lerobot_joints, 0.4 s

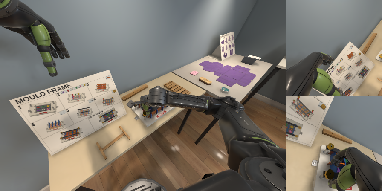R joints 62 44 -67 125 40 -92 71, 453 -143 91, -1 0 -100, 100 -1 -1, 42, tips 8 16 124, 23 73 126, 7 74 126, -10 40 66, -21 39 60. L joints 124 36 -77 101 90 -102 64, 443 126 424, 0 0 -100, -100 0 0, 96, tips 15 12 123, 21 -106 124, 4 -106 125, -13 -107 122, -28 -104 102. Torso joints 356. Base. Camera 102 -26 551, 70 -21 -68, -29 -96 0
{"right_j1.pos": 62.0, "right_j2.pos": 44.4, "right_j3.pos": -67.4, "right_j4.pos": 125.0, "right_j5.pos": 39.6, "right_j6.pos": -92.1, "right_j7.pos": 71.0, "right_grip.pos": 44, "right_thumb_x.pos": 8.1, "right_thumb_y.pos": 16.2, "right_thumb_z.pos": 124.4, "right_index_x.pos": 23.4, "right_index_y.pos": 72.9, "right_index_z.pos": 125.7, "right_middle_x.pos": 6.7, "right_middle_y.pos": 73.5, "right_middle_z.pos": 125.6, "right_ring_x.pos": -10.1, "right_ring_y.pos": 39.8, "right_ring_z.pos": 66.0, "right_little_x.pos": -21.2, "right_little_y.pos": 38.7, "right_little_z.pos": 59.7, "left_j1.pos": 124.2, "left_j2.pos": 36.4, "left_j3.pos": -76.9, "left_j4.pos": 101.0, "left_j5.pos": 89.9, "left_j6.pos": -101.7, "left_j7.pos": 64.4, "left_grip.pos": 100, "left_thumb_x.pos": 15.1, "left_thumb_y.pos": 12.0, "left_thumb_z.pos": 123.1, "left_index_x.pos": 21.1, "left_index_y.pos": -105.7, "left_index_z.pos": 124.2, "left_middle_x.pos": 4.0, "left_middle_y.pos": -106.2, "left_middle_z.pos": 125.3, "left_ring_x.pos": -12.5, "left_ring_y.pos": -106.9, "left_ring_z.pos": 121.5, "left_little_x.pos": -28.1, "left_little_y.pos": -104.4, "left_little_z.pos": 102.2, "t1.pos": 356.0, "forward.pos": 0.0, "left.pos": 0.0, "turn_left.pos": 0.0}

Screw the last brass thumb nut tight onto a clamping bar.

{"right_j1.pos": 61.3, "right_j2.pos": 44.5, "right_j3.pos": -67.5, "right_j4.pos": 128.0, "right_j5.pos": 39.1, "right_j6.pos": -93.9, "right_j7.pos": 72.9, "right_grip.pos": 40, "right_thumb_x.pos": 15.4, "right_thumb_y.pos": 20.3, "right_thumb_z.pos": 124.8, "right_index_x.pos": 23.4, "right_index_y.pos": 72.9, "right_index_z.pos": 125.7, "right_middle_x.pos": 6.7, "right_middle_y.pos": 73.6, "right_middle_z.pos": 125.6, "right_ring_x.pos": -10.2, "right_ring_y.pos": 39.8, "right_ring_z.pos": 65.8, "right_little_x.pos": -20.9, "right_little_y.pos": 38.7, "right_little_z.pos": 59.8, "left_j1.pos": 124.2, "left_j2.pos": 36.4, "left_j3.pos": -77.0, "left_j4.pos": 100.9, "left_j5.pos": 89.9, "left_j6.pos": -101.6, "left_j7.pos": 64.3, "left_grip.pos": 100, "left_thumb_x.pos": 15.1, "left_thumb_y.pos": 12.0, "left_thumb_z.pos": 123.1, "left_index_x.pos": 21.1, "left_index_y.pos": -105.7, "left_index_z.pos": 124.2, "left_middle_x.pos": 4.0, "left_middle_y.pos": -106.2, "left_middle_z.pos": 125.3, "left_ring_x.pos": -12.5, "left_ring_y.pos": -106.9, "left_ring_z.pos": 121.5, "left_little_x.pos": -28.1, "left_little_y.pos": -104.4, "left_little_z.pos": 102.2, "t1.pos": 356.0, "forward.pos": -0.1, "left.pos": 0.2, "turn_left.pos": 0.0}
